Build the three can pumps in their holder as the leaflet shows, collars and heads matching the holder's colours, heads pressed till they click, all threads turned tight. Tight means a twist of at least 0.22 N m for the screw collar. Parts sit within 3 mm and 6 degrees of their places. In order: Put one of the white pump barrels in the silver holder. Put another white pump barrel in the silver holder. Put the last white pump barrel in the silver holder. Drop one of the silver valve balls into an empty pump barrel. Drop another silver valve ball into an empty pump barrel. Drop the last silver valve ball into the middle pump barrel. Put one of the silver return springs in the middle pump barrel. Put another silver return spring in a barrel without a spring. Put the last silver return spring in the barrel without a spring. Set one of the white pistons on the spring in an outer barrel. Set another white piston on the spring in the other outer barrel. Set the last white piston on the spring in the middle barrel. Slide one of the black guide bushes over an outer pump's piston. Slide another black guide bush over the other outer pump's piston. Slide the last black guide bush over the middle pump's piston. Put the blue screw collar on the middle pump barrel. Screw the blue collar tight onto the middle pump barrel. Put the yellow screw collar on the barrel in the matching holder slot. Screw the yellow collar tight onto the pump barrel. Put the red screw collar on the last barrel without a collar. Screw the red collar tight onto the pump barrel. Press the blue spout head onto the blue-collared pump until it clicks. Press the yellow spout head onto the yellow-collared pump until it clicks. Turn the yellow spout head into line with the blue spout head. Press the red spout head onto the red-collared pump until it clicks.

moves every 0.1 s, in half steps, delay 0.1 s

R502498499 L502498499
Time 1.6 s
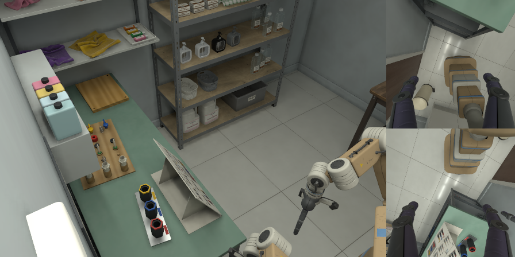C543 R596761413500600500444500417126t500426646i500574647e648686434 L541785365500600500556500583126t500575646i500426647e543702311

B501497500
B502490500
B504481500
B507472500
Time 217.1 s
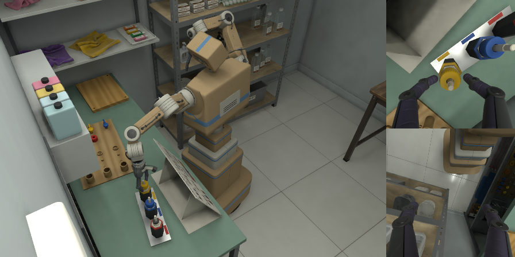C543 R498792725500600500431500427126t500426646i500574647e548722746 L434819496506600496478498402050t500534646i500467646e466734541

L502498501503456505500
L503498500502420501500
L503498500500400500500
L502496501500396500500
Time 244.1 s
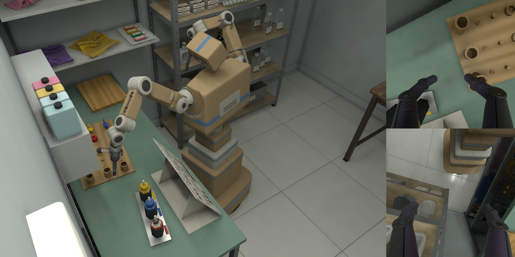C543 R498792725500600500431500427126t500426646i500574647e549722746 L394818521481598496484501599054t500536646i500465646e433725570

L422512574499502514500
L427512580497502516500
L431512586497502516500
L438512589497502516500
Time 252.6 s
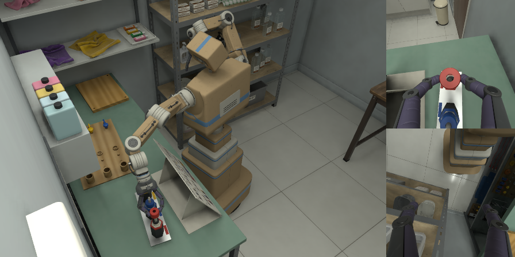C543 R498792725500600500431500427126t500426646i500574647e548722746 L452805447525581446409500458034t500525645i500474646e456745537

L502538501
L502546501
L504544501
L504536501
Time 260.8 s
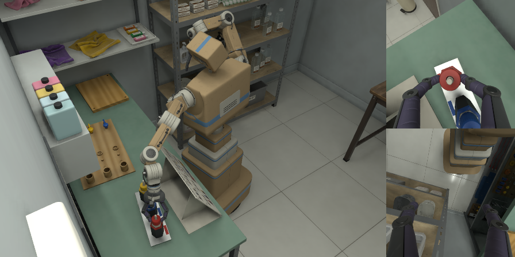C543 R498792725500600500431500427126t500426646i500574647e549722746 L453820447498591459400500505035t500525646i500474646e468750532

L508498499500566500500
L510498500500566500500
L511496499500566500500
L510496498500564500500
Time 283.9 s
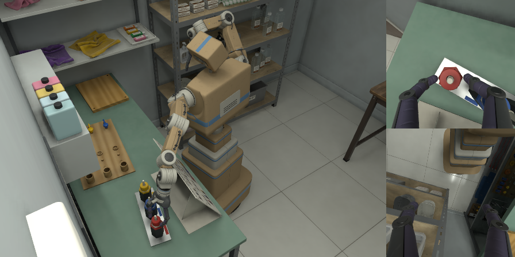C543 R498792725500600500431500427126t500426646i500574647e548722746 L453821447477591467418500557051t500534646i500466647e477753531

L499498502498436499500
L497498503498436499500
L497496503500436500500
L497498500500438500500
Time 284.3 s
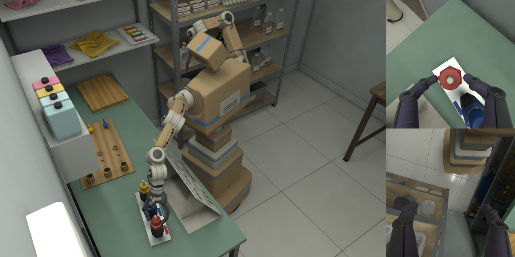C543 R498792725500600500431500427126t500426646i500574647e548722746 L453821447492591460402500519051t500534646i500466647e473749532

L497500500501436498500t500495500i500505500
L500500500501434498500
L497498500500440500500t500495500i500505500
L496494502497462500500t500495500i500505500
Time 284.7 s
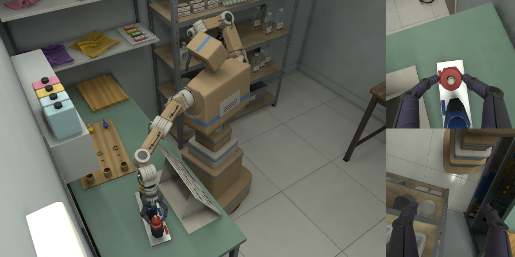C543 R498792725500600500431500427126t500426646i500574647e548722746 L453821447513592462405500467043t500530646i500470647e458757532

Lt500495500i500505500
L504496501500498500500t500498500i500501500
Lt500491497i500513496
Lt500482494i500526491
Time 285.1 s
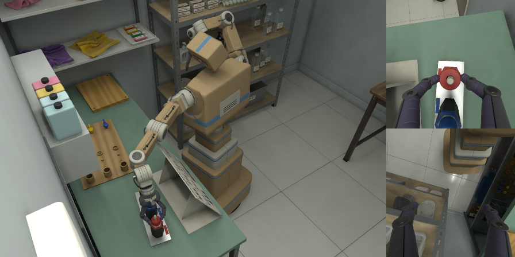C543 R498792725500600500431500427126t500426646i500574647e549722746 L452821447517591463410500457039t500527646i500471647e452763532

Lt500476490i500536484
Lt500477491i500535485
L506498502500504500500t500477491i500536485
L507498503500526500500e527470499
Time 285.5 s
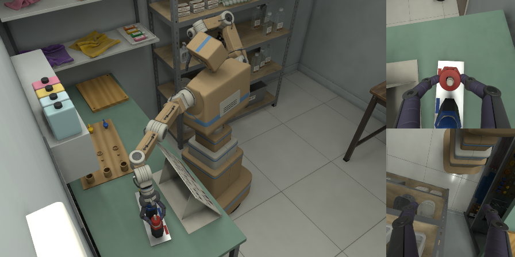C543 R498792725500600500431500427126t500426646i500574647e549722746 L452821447517591463409500458035t500525645i500473646e452763532

L509498502500550500500e557446497
L507496503501562498500e575442499
L507496503500566500500e575454499
L507496503502566501500
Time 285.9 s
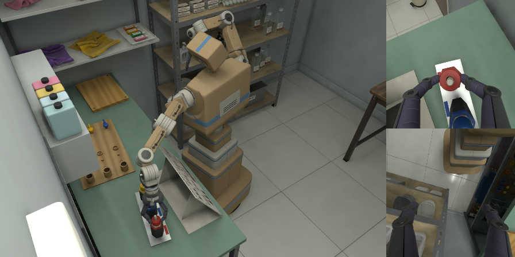C543 R498792725500600500431500427126t500426646i500574647e549722746 L452821447507591460401500485035t500525645i500474646e462754532

L509496502502566501500
L509496502500566500500
L507496501500566500500
L508498499500564500500
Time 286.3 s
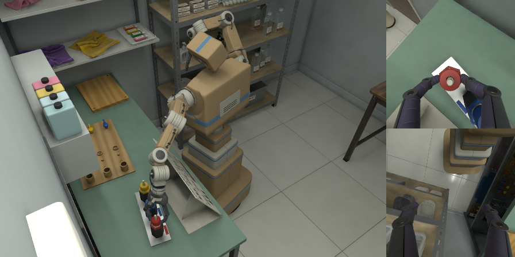C543 R498792725500600500431500427126t500426646i500574647e548722746 L453821447485591462407501537035t500525645i500473646e474750532

L508498499500564500500
L508498499502566501500
L508498496502562501500t500482494i500527490
L507498498500540500500t500494499i500510498
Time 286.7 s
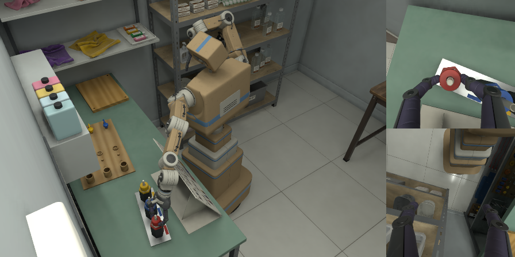C543 R498792725500600500431500427126t500426646i500574647e548722746 L453821447470592474433499574035t500525645i500474646e477756530

Lt500501500i500499500
Lt500502500i500497500
L503496503t500504500i500495500
Lt500506500i500494500
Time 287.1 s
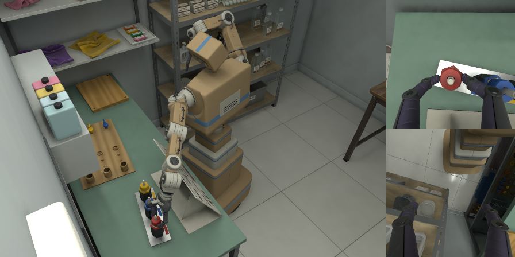C543 R498792725500600500431500427126t500426646i500574647e548722746 L453821447467592477442500582041t500529646i500471646e475764528

Li500496500
hold
hold
hold
L500498503499474502500
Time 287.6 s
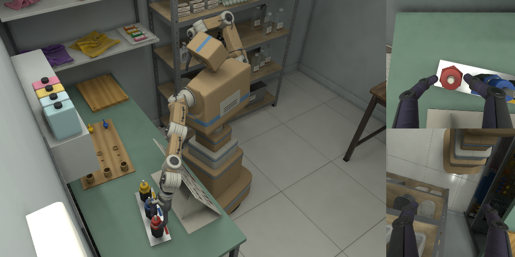C543 R498792725500600500431500427126t500426646i500574647e548722746 L453821447467592477442500582050t500534646i500467646e476763528

L499498504499448502500
L499494507498438499500
L498496506500438500500
L497498503500436500500
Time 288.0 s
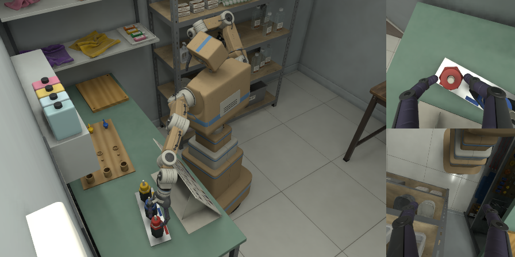C543 R498792725500600500431500427126t500426646i500574647e548722746 L453821447477591466418500557051t500534646i500467646e478753531

L496498502500436500500
L497496503500436500500
L497496503500436500500
L499496502500436500500
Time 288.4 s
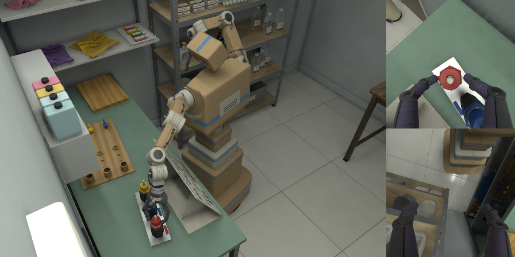C543 R498792725500600500431500427126t500426646i500574647e548722746 L453821447494591459401499514051t500534646i500467646e473750532

L498498499501436498500t500495500i500505500
L500500500501436498500
L497500500500440500500t500495500i500505500
L497496500498462499500t500495500i500505500
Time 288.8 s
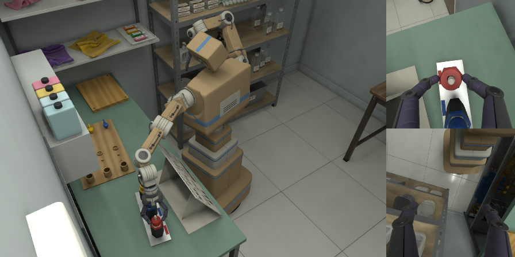C543 R498792725500600500431500427126t500426646i500574647e548722746 L453821447512592462405500468043t500530646i500471646e459757531

L499494502498486499500t500495500i500505500
Lt500495500i500499500
L503496503500500500500t500492498i500513497
Lt500484494i500526490
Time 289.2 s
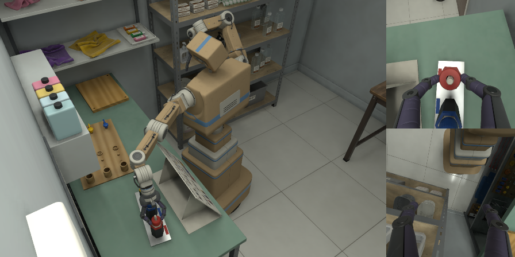C543 R498792725500600500431500427126t500426646i500574647e549722746 L452821447517591463409500458038t500526646i500471647e453763532

Lt500477491i500537484
L504498501t500477491
Lt500476491
L507498501500514500500i500535485
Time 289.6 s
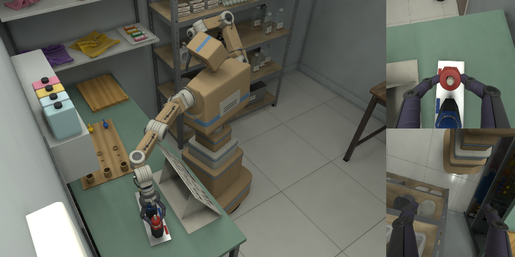C543 R498792725500600500431500427126t500426646i500574647e549722746 L452821447517591463409500458034t500525646i500474646e452763532

L509498502500538500500e542454498
L510496503500556500500
L509496502500564500500
L509496502500566500500
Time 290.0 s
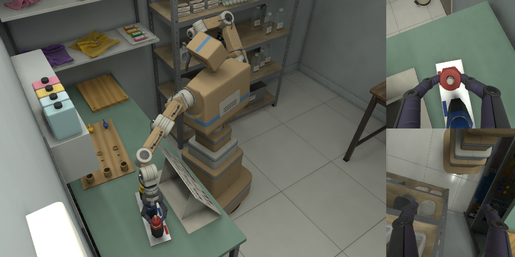C543 R498792725500600500431500427126t500426646i500574647e549722746 L453821447506591460401500485034t500525646i500475646e460755532

L509496502500566500500
L509496502502566501500
L510496500502566501500
L508498499500566500500
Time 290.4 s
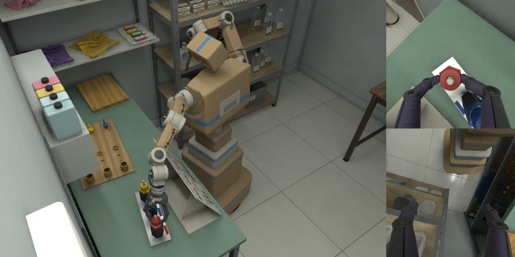C543 R498792725500600500431500427126t500426646i500574647e548722746 L453821447487591461405500531034t500525646i500475646e473750532

L508498499500564500500
L510498498500564500500
L508498496499566502500
L507498498500552500500t500487496i500518494
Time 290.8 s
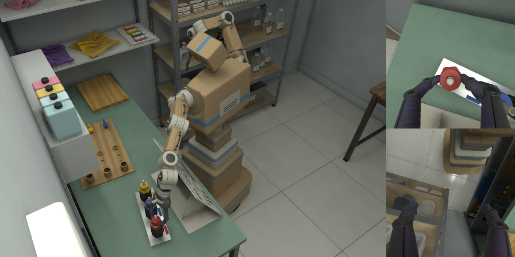C543 R498792725500600500431500427126t500426646i500574647e548722746 L453821447471591471429500570034t500525646i500475646e477754530

L506498499500528500500t500499500i500500501
Lt500502500i500498500
Lt500503500i500496500
Lt500506499i500493499
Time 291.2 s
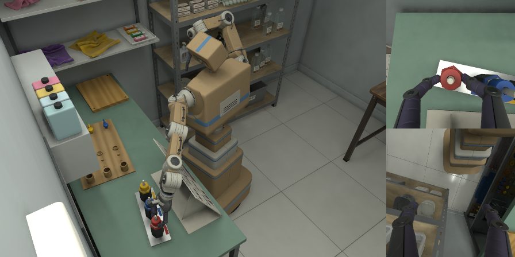C543 R498792725500600500431500427126t500426646i500574647e548722746 L453821447466591477442499582039t500528646i500473647e476763528

Lt500506499i500494500
Lt500504500
Lt500501500
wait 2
L500496503498474499500
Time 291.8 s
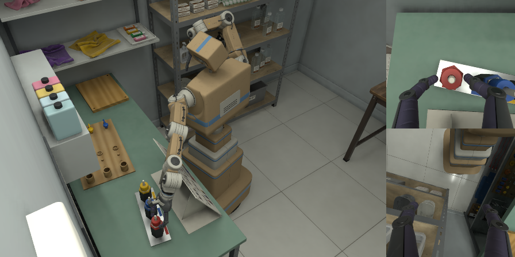C543 R498792725500600500431500427126t500426646i500574647e548722746 L453821447466591477442500582051t500534646i500467646e476763528

L496496505498448499500
L497494507498438499500
L498496506500436500500
L497498503500436500500
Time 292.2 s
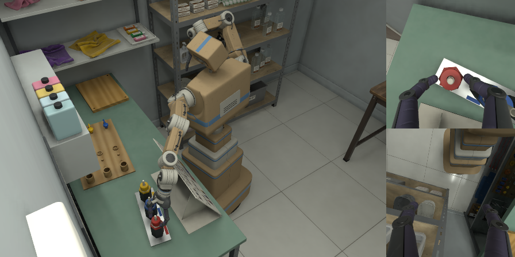C543 R498792725500600500431500427126t500426646i500574647e548722746 L453821447475591467421500561051t500534646i500467646e478753531

L497498503500434500500
L497496503500434500500
L499496502500436500500
L497496500500436500500
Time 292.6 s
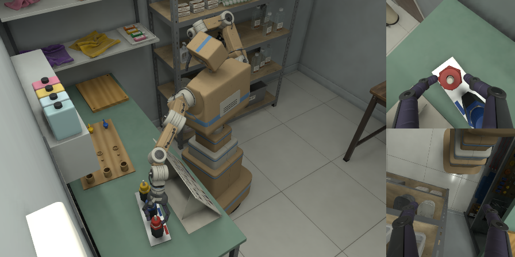C543 R498792725500600500431500427126t500426646i500574647e548722746 L453821447490591460403500525051t500534646i500467646e473749532

L497498500501436498500t500495500i500505500
L500500500501436498500
L500498500500440500500t500495500i500505500
L497496500498462499500t500495500i500505500
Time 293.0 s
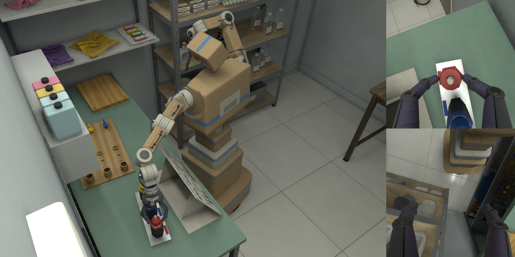C543 R498792725500600500431500427126t500426646i500574647e548722746 L453821447511592461404500474044t500531646i500470647e458757532

L499494502498486499500i500505500
Lt500496500i500501500
Lt500496499i500507498
Lt500487496i500521493
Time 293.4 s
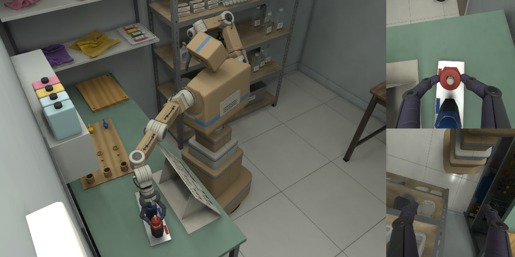C543 R498792725500600500431500427126t500426646i500574647e549722746 L452821447518591463410500457038t500527646i500472647e452763532

Lt500479492i500533487
Lt500477491i500535485
L506498502500514500500t500476491i500535485
L509500502500538500500e545454498
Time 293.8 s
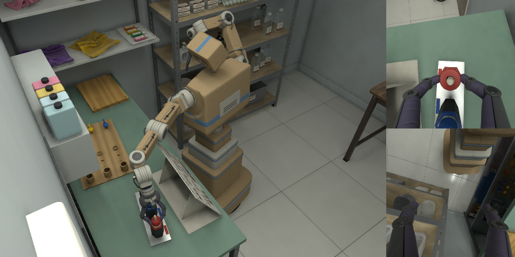C543 R498792725500600500431500427126t500426646i500574647e549722746 L452821447518591463410500457034t500525645i500474646e452763532

L507498503500558500500
L507496503500566500500
L509496502502566501500
L509498502502566501500
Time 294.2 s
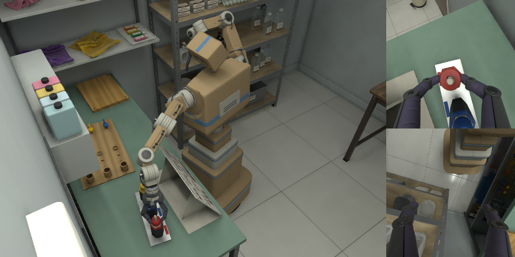C543 R498792725500600500431500427126t500426646i500574647e549722746 L452821447504591459400500491034t500525645i500474646e465752532

L507498501500566500500
L507498501500566500500
L508498499500564500500
L508498499500566500500
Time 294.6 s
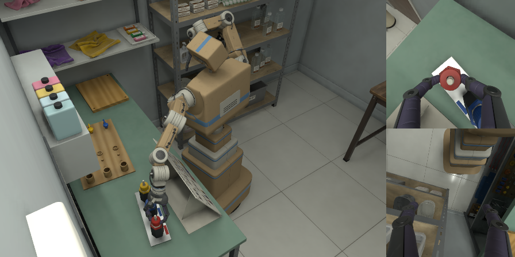C543 R498792725500600500431500427126t500426646i500574647e548722746 L453821447486591462407501537034t500525645i500474646e475750532

L508498499500566500500
L508500496502566501500
L507500498500550500500t500488496i500518494
L506498499498526499500t500499500i500500501
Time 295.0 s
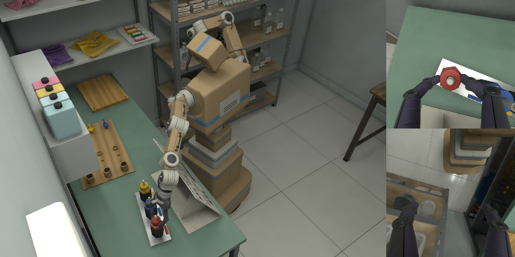C543 R498792725500600500431500427126t500426646i500574647e548722746 L453821447469591473434500575034t500525645i500474646e477758529

Lt500502500i500498500
Lt500503500i500496500
Lt500505500i500494500
Lt500506500
